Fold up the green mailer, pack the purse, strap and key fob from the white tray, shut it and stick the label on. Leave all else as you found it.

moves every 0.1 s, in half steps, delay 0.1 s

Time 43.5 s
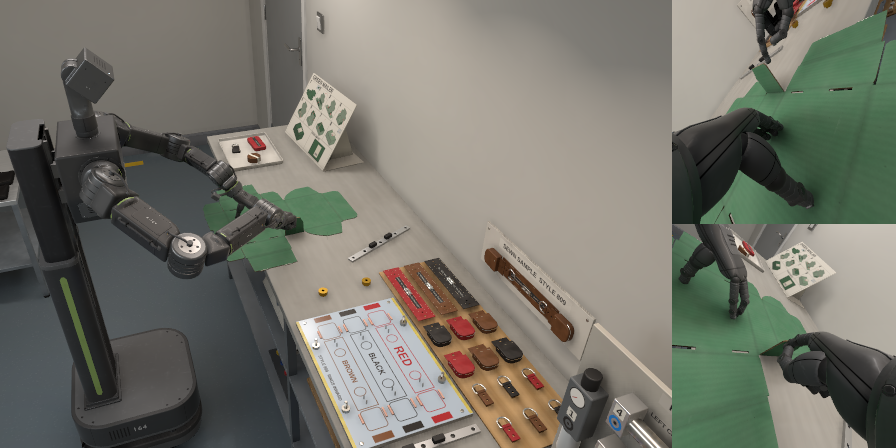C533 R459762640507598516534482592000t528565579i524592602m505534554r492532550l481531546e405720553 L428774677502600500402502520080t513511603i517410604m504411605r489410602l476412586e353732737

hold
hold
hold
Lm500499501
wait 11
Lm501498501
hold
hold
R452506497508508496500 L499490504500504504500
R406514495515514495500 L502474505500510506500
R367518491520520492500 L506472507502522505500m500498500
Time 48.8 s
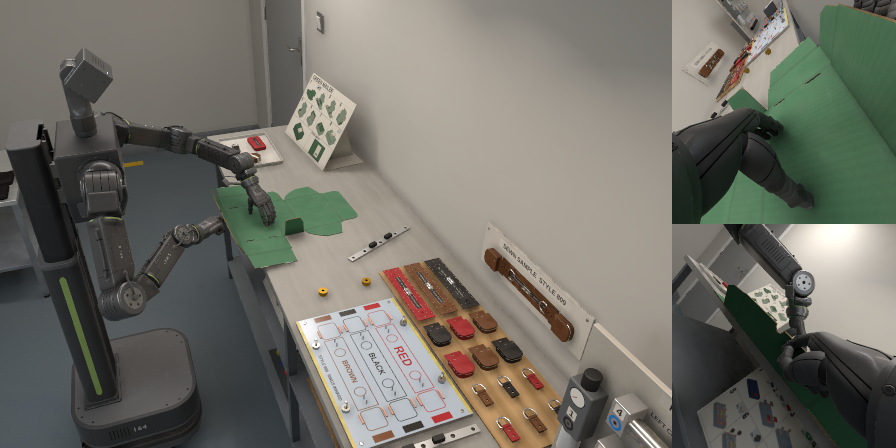C533 R404770650532582547546443568000t528565579i525587604m505534554r492532550l481531546e362749541 L434773681501600500432501574080t512511602i517410604m503410605r489410602l476412586e357725738

Ri498510496 Lt501497501
Ri498511496 Lt501496501
Ri499512495 Lt501495501
Ri499512495 Lm500500501
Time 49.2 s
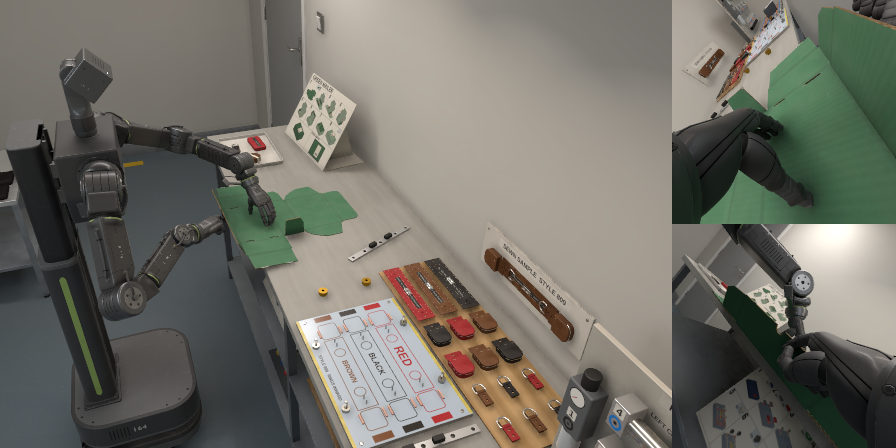C533 R405769651532582547546443568000t528565579i524589603m505534554r492532550l481531546e362749541 L434773681501600500432501574080t512510603i517410604m503410606r489410602l476412586e357725738

Lt501495501
Ri500512495 Lt501496501
R506498502 Lt501498500
R525494507497500503500i500510495
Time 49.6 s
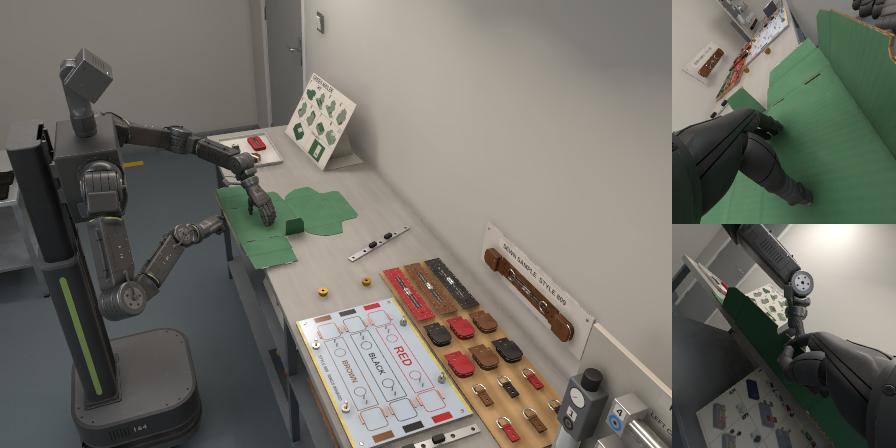C533 R405769651532582547546443568000t528565579i524592602m505534554r492532550l481531546e362749541 L434774681501600500432500574080t513508603i517410604m503409605r489410602l476412586e357725738

R549490516491500507500i499510494 Lm500502502
R566492522483498511500i499509495
R574496525477496515500i499507496e612470537 Lt500502500
R568502523472494519500 Lt499503500
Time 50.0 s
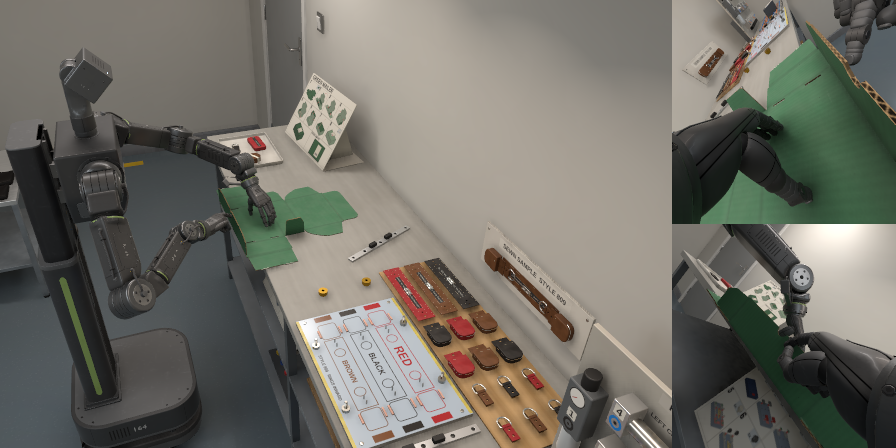C533 R410768652530585544547447570000t528565579i525596600m505534554r492532550l481531546e370748544 L434774681501600500432500574080t513507603i517410604m503409605r489410602l476412586e357726738

R556508516470494519500 Lt499503500m501503501
R537514509477494515500i498503499
R518520502i498500500 Lt500501500
R506520500i498498501 Lm501503502
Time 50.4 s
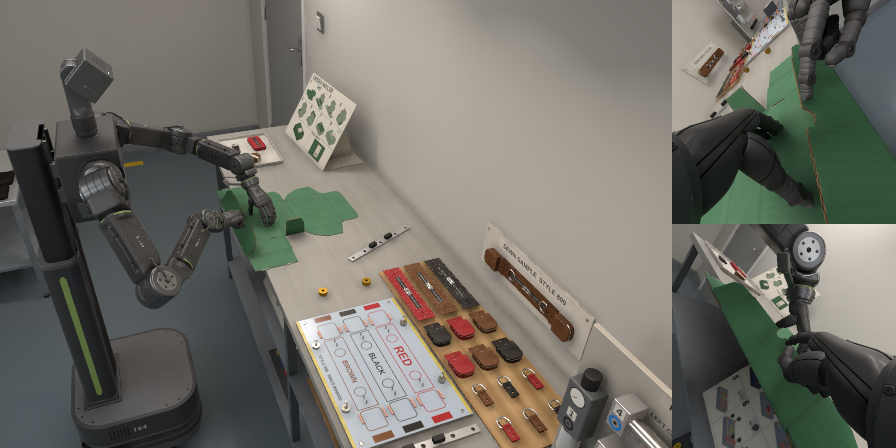C533 R419769655520593532548462579000t528565579i525600598m505534554r492532550l481531546e385743549 L435774681501600500432500574080t513510603i517410604m503409605r489410602l476412586e357726738

R503516499i498496502
R500512500497502501500i498493504 Lm501504502
R501506498495500502500i499492504
R499488497490496505500i499491505 Lm502504503
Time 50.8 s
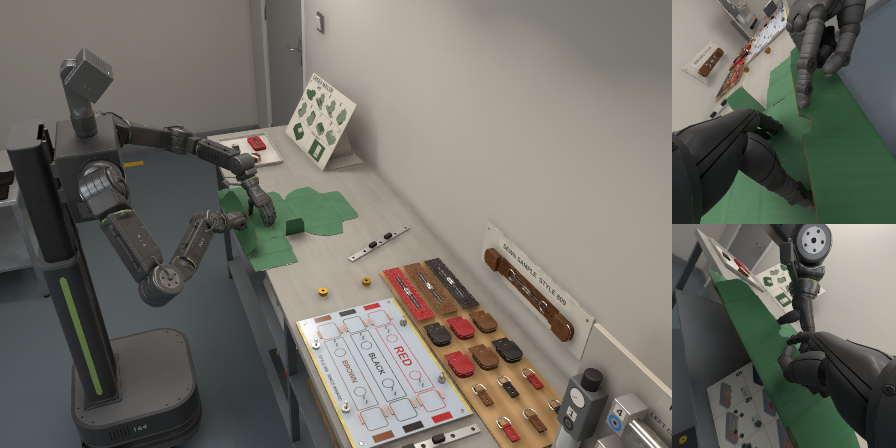C533 R420771655518593531548464580000t528565579i524603597m505534554r492532550l481531546e386743550 L434774681501600500432500574080t513511603i517410604m503409604r489410602l476412586e357726738

R496470492484488509500i499491505 Lm502505503
R488462481479478511500i499491504
R475464463476470513500i499492503
R459474432478468509500i499493502
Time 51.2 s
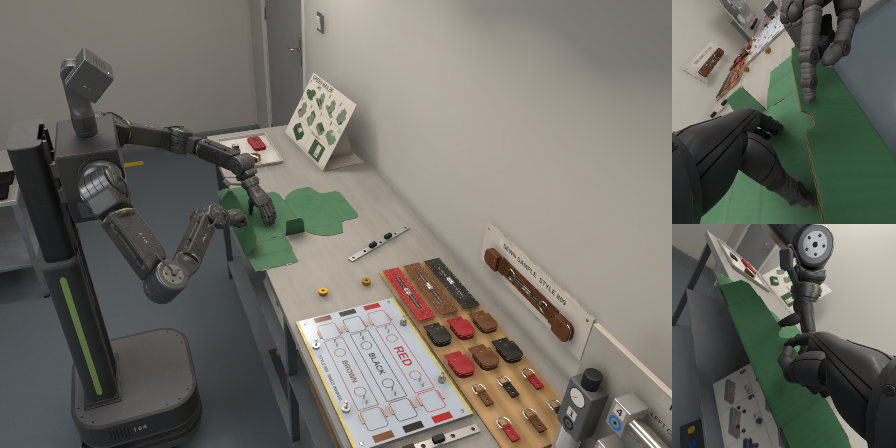C533 R419768654514596525545471585000t528565579i525596601m505534554r492532550l481531546e390738550 L435774681501600500432500573080t513511603i517410604m504409605r489410602l476412586e357726738

R451488403482468504500
R464498384483472489500i499498501 Lm501506502
R486508376483476477500
R510518380482478468500i500502500
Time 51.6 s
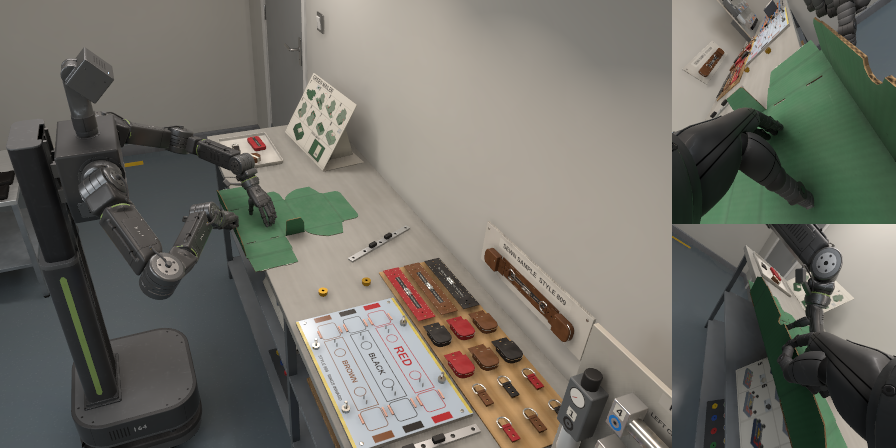C533 R412765641509598517529482594000t528565579i524589603m505534554r492532550l481531546e390725538 L435774681501600500432501573080t513511603i517410604m504409605r489410602l476412586e357726738

R529528387480478463500i500503499 Lm501506503
R547542402480478461500i501503499
R558552417480478461500
R548542445487484472500
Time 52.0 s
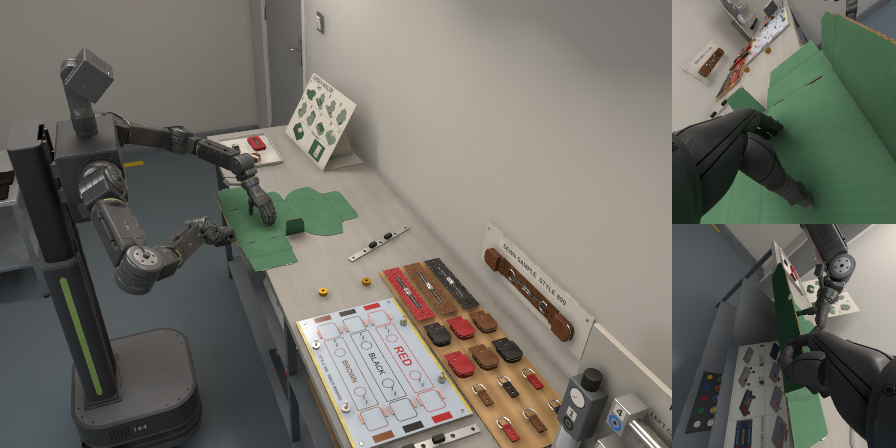C533 R416768622527596509514487598000t528565579i524591602m505534554r492532550l481531546e382710526 L435774681501600500432500573080t513511603i517410604m503410605r489410602l476412586e357726738

R528524470
hold
hold
R500500500498500499500
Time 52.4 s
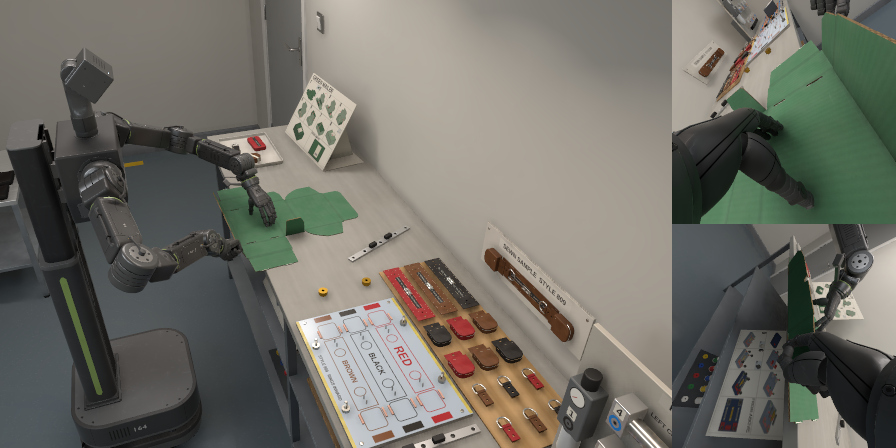C533 R423773615538592506506491599000t528565579i524592602m505534554r492532550l481531546e381708525 L435774681501600500432501573080t513511603i517410604m503410606r489410602l476412586e357726738

hold
hold
Lm502506502
hold
hold
R499500502
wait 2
R521492512
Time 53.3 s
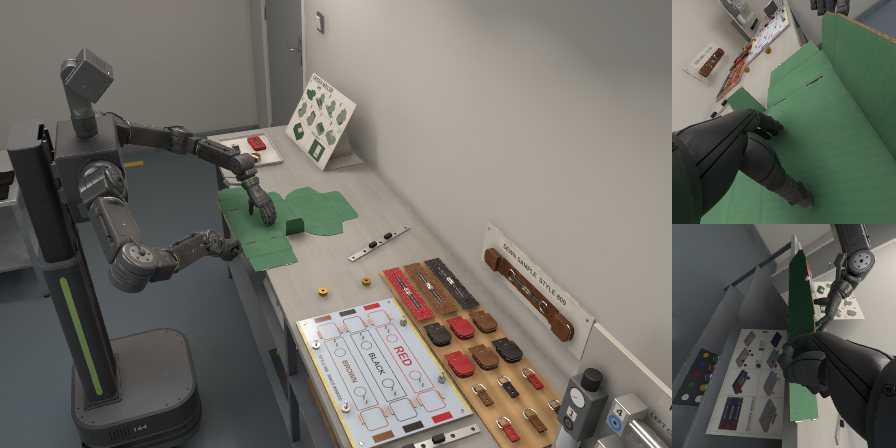C533 R423774615538592505506492599000t528565579i524592602m505534554r492532550l481531546e381708525 L435774681501600500432501573080t513511603i517410604m503410605r489410602l476412586e357726738

R543482522 Lm501506501
R557476532501500513500
R557474536502498529500
R552476543503494539500
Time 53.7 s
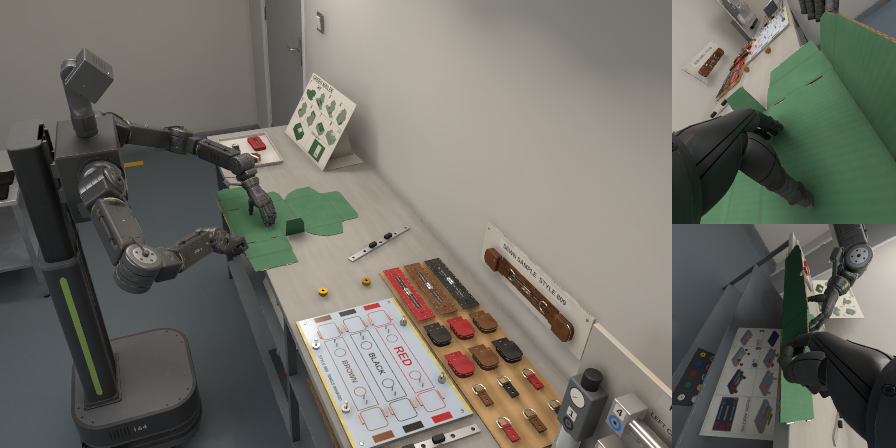C533 R428772617537593505506492599000t528565579i525592602m505534554r492532550l481531546e384711527 L435774681501600500432500573080t513511603i517410604m503410604r489410602l476412586e357726738

R545476551503490544500i499501499 Lm502506503
R535478560503486544500
R524482568503480539500i498502499
R511488574502472530500e559532577 Lm502507503
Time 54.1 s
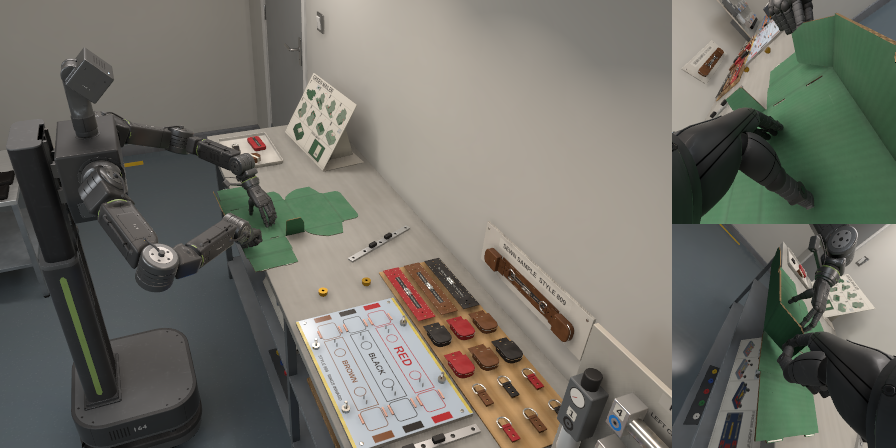C533 R435768625514599507504492600000t528565579i525591602m505534554r492532550l481531546e393716536 L435774681501600500432500573080t513511603i517410604m503410604r489410602l476412586e357726738

R499492577502466518500
R486500574501462509500
R475506568499460502500i500503499
R462514556500460500500 Lm501507503
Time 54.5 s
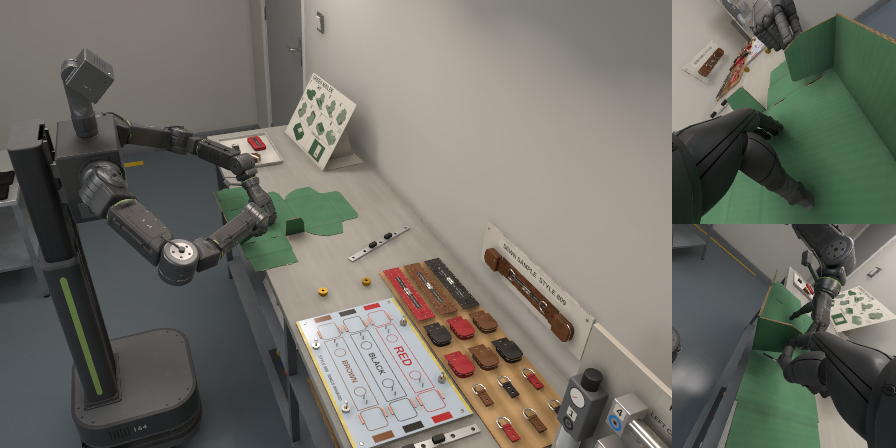C533 R436767637499600509487491599000t528565579i523591602m505534554r492532550l481531546e402721548 L435774681501600500432500573080t513511603i517410604m504410605r489410602l476412586e357726738

R454520545500464500500
R462516529500476500500i501502499
hold
R504498500
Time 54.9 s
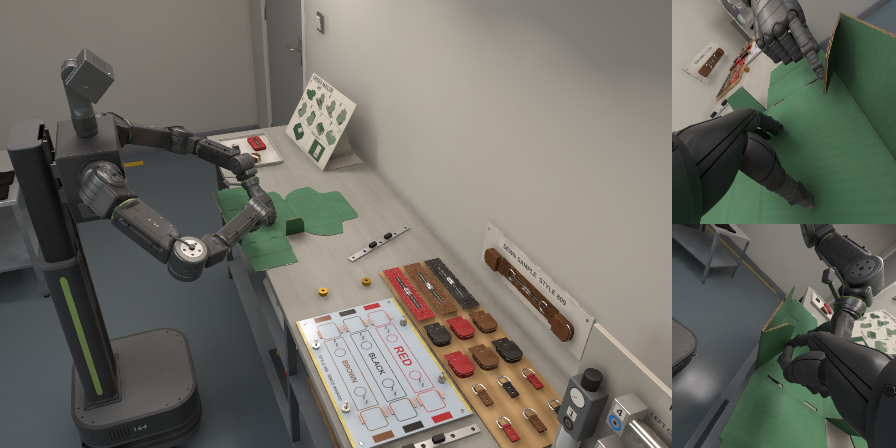C533 R429770645497600509468491594000t528565579i523593602m505534554r492532550l481531546e405725556 L435774681501600500432500573080t513511603i517410604m504410605r489410602l476412586e357726738

R529490485504502501500i501501500
R554486458508508503500
R568486431513508500500i501499501
R557494410519506490500
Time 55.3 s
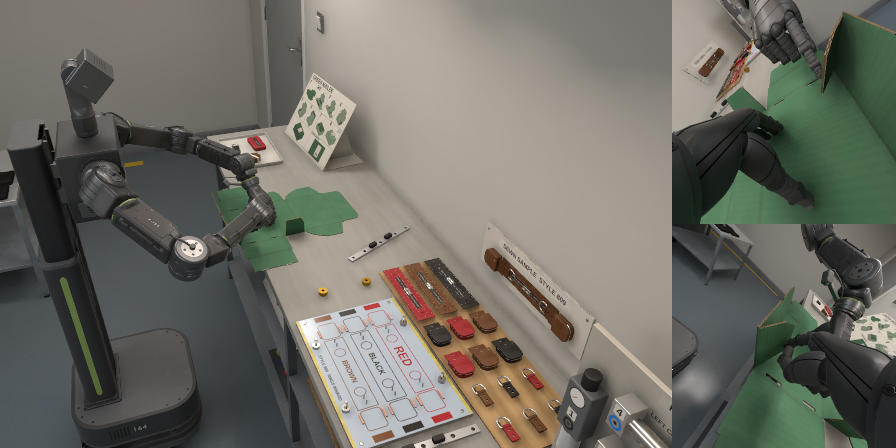C533 R432769643497599510467489594000t528565579i524595601m505534554r492532550l481531546e405725556 L435774681501600500432501573080t513511603i517410604m504410605r489410602l476412586e357726738

R535502406523504479500i500498500 Lm501508503
R516504429517502478500i500499500
hold
hold
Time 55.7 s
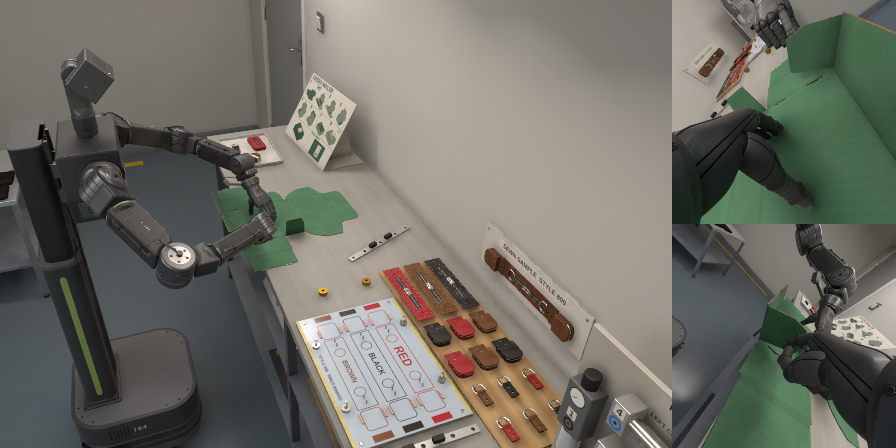C533 R440768629505598521469482593000t528565579i524592602m505534554r492532550l481531546e398723545 L435774681501600500432501573080t513511603i517410604m503410606r489410602l476412586e357726738

R501500498501500498500
R500500500
Lm501508502
hold
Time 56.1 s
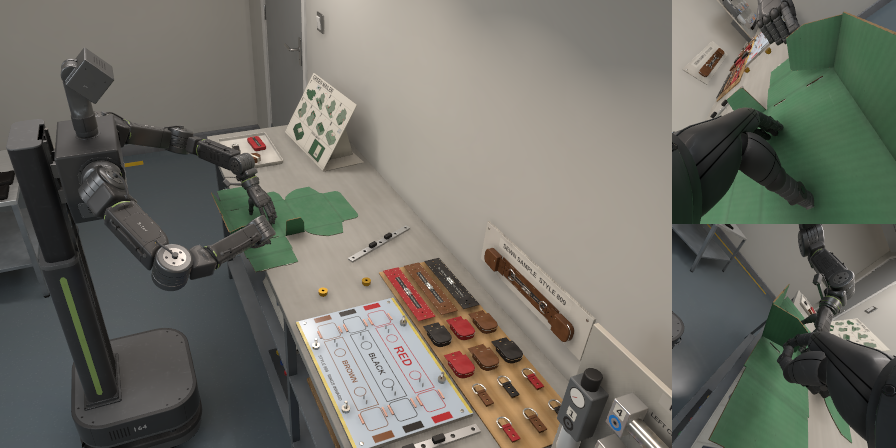C533 R440768628507597522468481593000t528565579i524593602m505534554r492532550l481531546e397723544 L435774681501600500432501573080t513511603i517410604m503410606r489410602l476412586e357726738

R495504483505500493500
R490510452509498482500
R484514422516498469500e442466427 Lm501507502
R480518403519498465500e430454419
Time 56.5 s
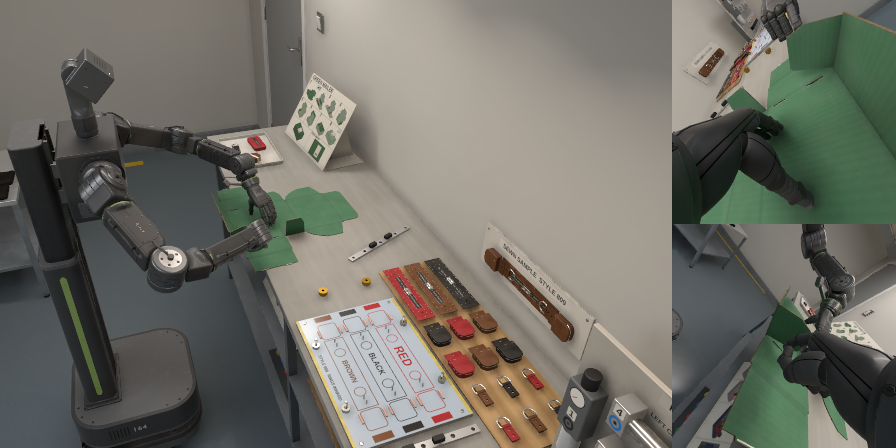C533 R440769624513596525467480592000t528565579i524593602m505534554r492532550l481531546e395722541 L435774681501600500432501574080t513511603i517410604m503410605r489410602l476412586e357726738

R484528400519498460500
R492544405517500459500
R504560420514500462500
R515572437510500467500 Lm502507502
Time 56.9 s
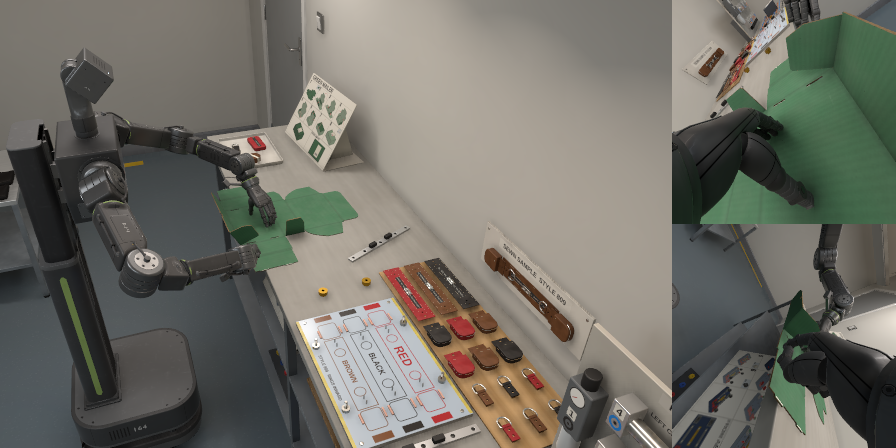C533 R438774608533588536462478590000t528565579i524593602m505534554r492532550l481531546e384715529 L435774681501600500432500573080t513511603i517410604m503410605r489410602l476412586e357726738

R523568460506500477500
R530558483
R532538499
R533518510
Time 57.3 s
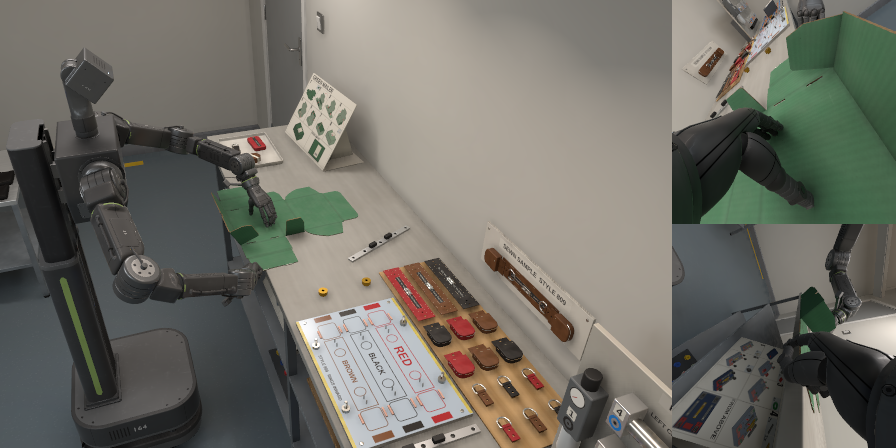C533 R442784602543581539459479589000t528565579i524593602m505534554r492532550l481531546e380719528 L435774681501600500432500573080t513511603i517410604m503410605r489410602l476412586e357726738

R530500511
R523486508
R515468506
R509450505499500502500
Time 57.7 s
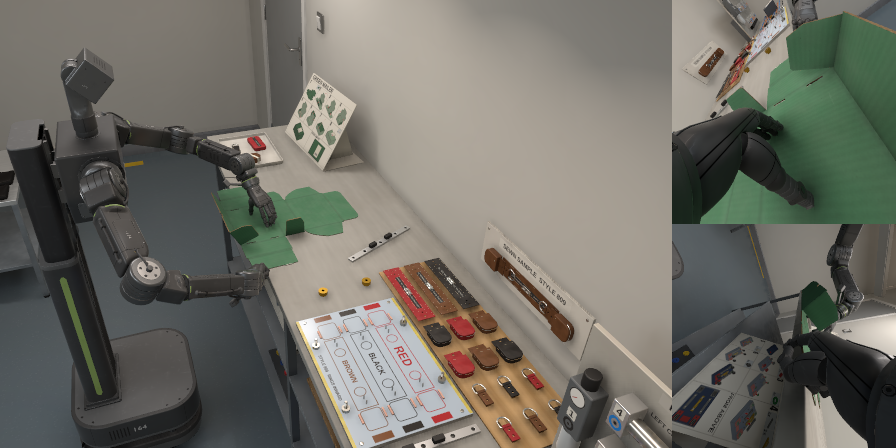C533 R447785603543581539459479589000t528565579i524593602m505534554r492532550l481531546e382723531 L435774681501600500432500573080t513511603i517410604m503410605r489410602l476412586e357726738

R505434508500498504500e512464492
R506424513499498508500
R503416520500500513500 Lm502507503
R500414530498500516500i498499500
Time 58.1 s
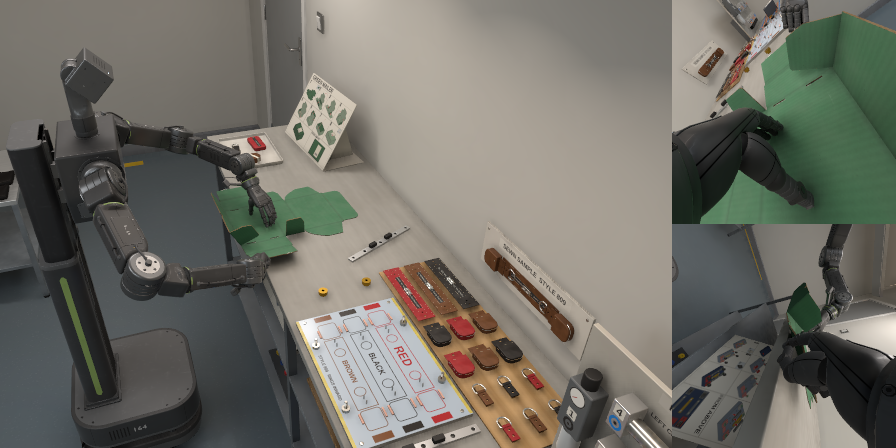C533 R448774604541582539459478588000t528565579i526593602m505534554r492532550l481531546e384718530 L435774681501600500432500573080t513511603i517410604m503410605r489410602l476412586e357726738

R496418539499502521500
R494422551497504525500
R490430560494508528500i498500500
R488436568491510529500
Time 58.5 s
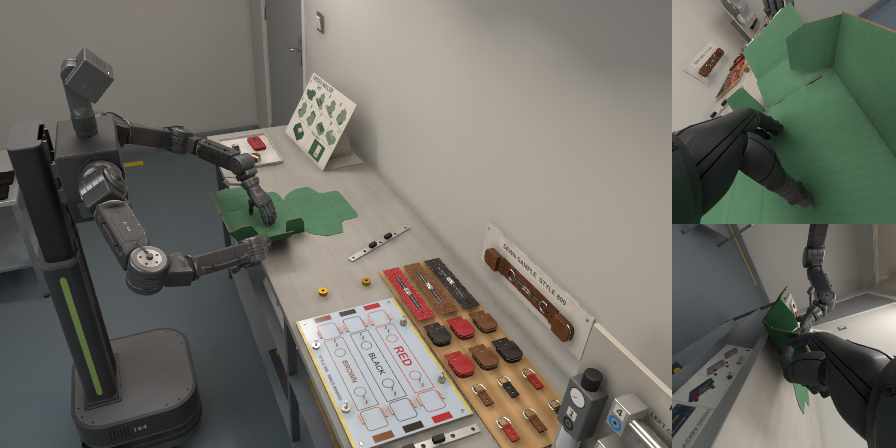C533 R447761611531587538463475589000t528565579i524591602m505534554r492532550l481531546e386714530 L435774681501600500432500573080t513511603i517410604m504410605r489410602l476412586e357725738

R484444573491514531500
R482452577489516530500
R478462582489516530500i500501500
R476470583487516529500i501501500
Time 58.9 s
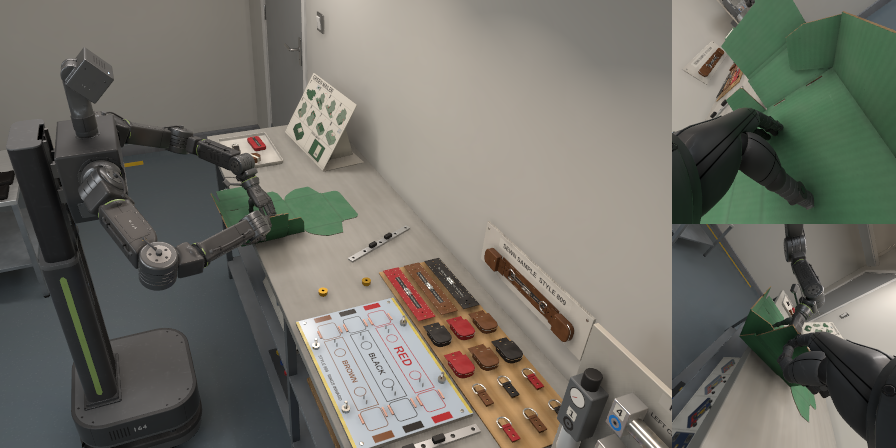C533 R444753622519593530474475593000t528565579i523590602m505534554r492532550l481531546e392714535 L435774681501600500432500573080t513511603i517410604m504410605r489410602l476412586e357725738

R476480576488516527500
R477488562490514522500i501503499 Lm501507502
R483494547e523500525
R489498530497506508500
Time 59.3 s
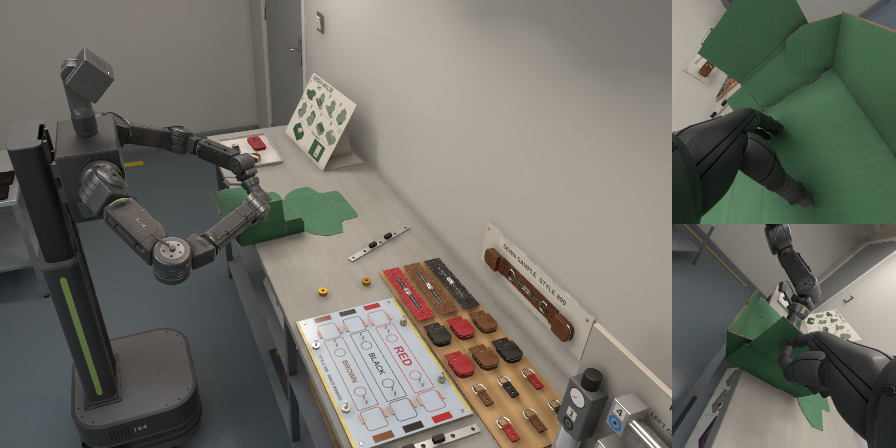C533 R440750633507597523485478596000t528565579i524590603m505534554r492532550l481531546e399716542 L435774681501600500432500573080t513511603i517410604m504410605r489410602l476412586e357725738

R491500518499504504500i501503499
R496500511i501503499
R497500508499502502500
Ri500503499
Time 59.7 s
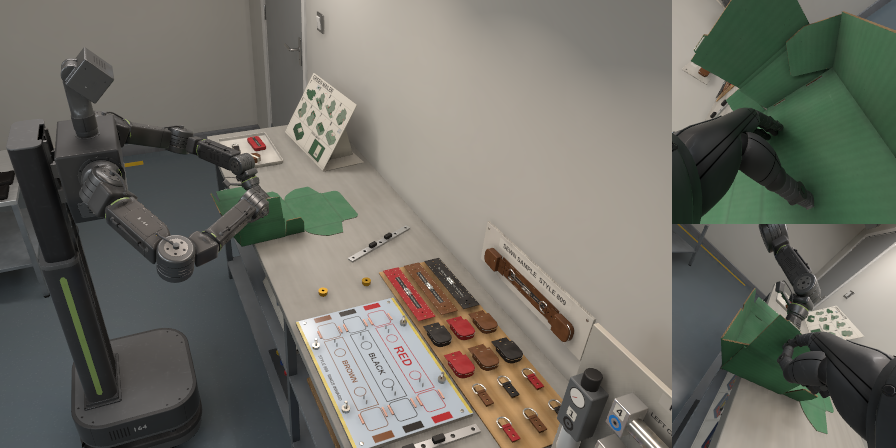C533 R439750636505597522487479597000t528565579i524592602m505534554r492532550l481531546e400716544 L435774681501600500432500573080t513511603i517410604m504410605r489410602l476412586e357725738

R502498501499502502500i500503499
R506498496 Lm500507503
R507498492497500501500
R510498491497500501500i500502499
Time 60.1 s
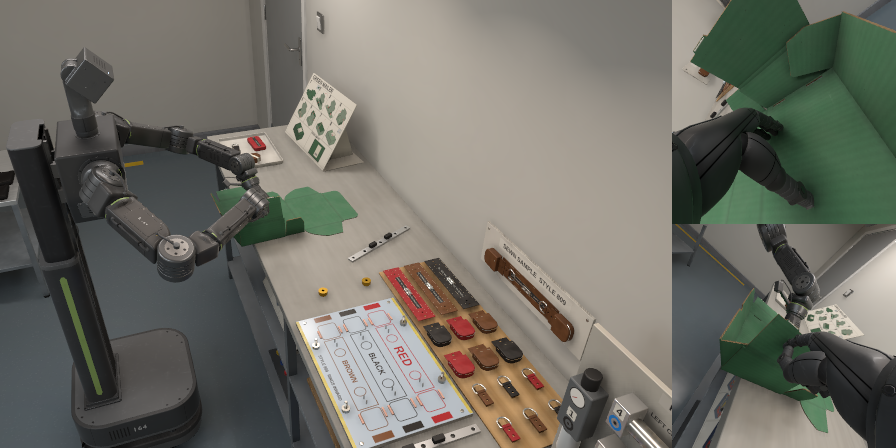C533 R439749636505598522488479597000t528565579i525593602m505534554r492532550l481531546e401716544 L435774681501600500432500573080t513511603i517410604m503410605r489410602l476412586e357725738

R518496481497502503500i500502499
R532494465494504504500
R551490444491504507500
R566486426488506508500i499500500
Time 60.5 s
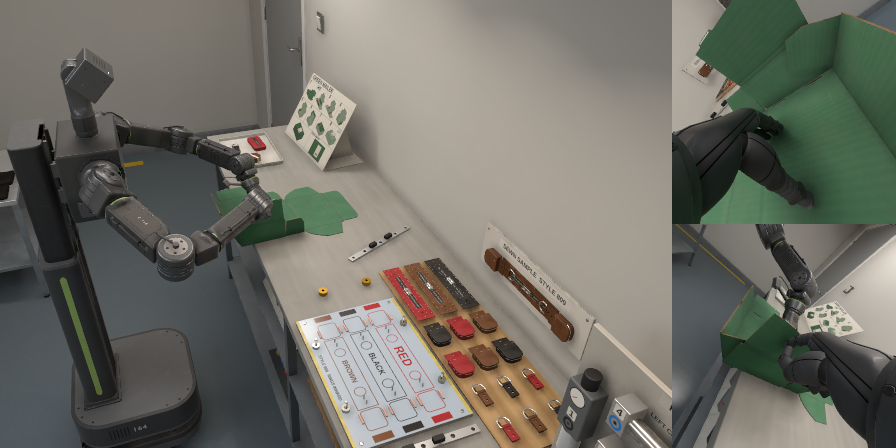C533 R443749632503598519490481598000t528565579i525594601m505534554r492532550l481531546e401715544 L435774681501600500432501574080t513511603i517410604m503410605r489410602l476412586e357725738

R553474438488510508500 L495508502m501507502
R520456475489520507500 L496488505
R484440513490528503500i500499500 L495466519501502503500
R463430537491534501500 L493444542493504495500e481474534
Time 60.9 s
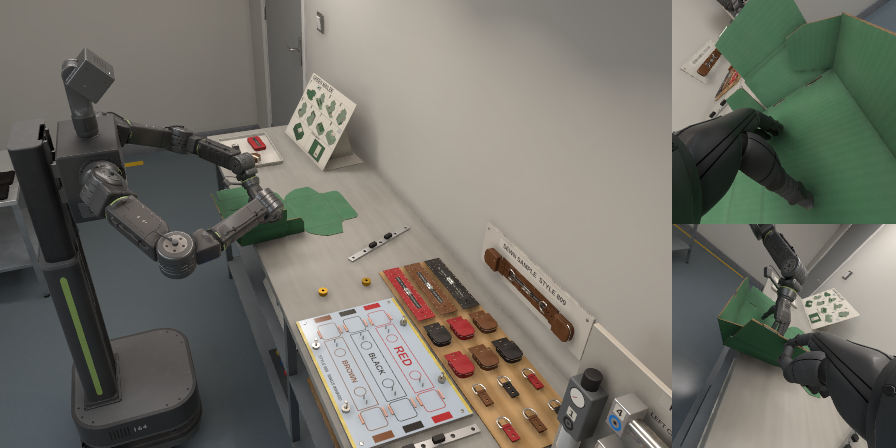C533 R450744624499599513497487599000t528565579i524594601m505534554r492532550l481531546e401712543 L435773681499600501432499574080t513511603i517410604m504412606r489410602l476412586e357725738

R451436552492534499500i501499500 L488426566485506488500m500499499
R447458568494532500500 L488418583480506484500m499495498
R449482581496528500500 L488430596478502485500m499494498
R448498589497528501500e531506543 L488452608477494492500
